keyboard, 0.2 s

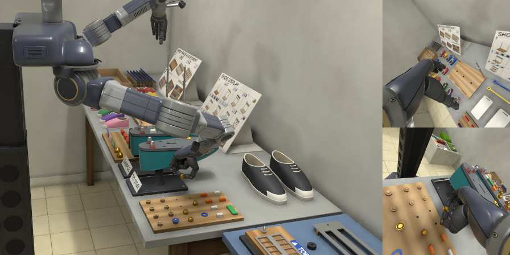R 9 675 1395, -4 100 3, -83 -5 55, 5, tips 18 32 106, 19 60 108, 6 45 63, -10 42 57, -22 41 51. L -115 325 2089, 0 100 0, -1 0 -100, 96, tips 15 12 123, 21 -106 124, 4 -106 125, -13 -107 122, -28 -104 102. Base. Camera 753, 2 33 94, 100 -6 0

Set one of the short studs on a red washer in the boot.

R> d12 r46 w6 e5 x5 middle 0 1 -1 ring 0 1 -1
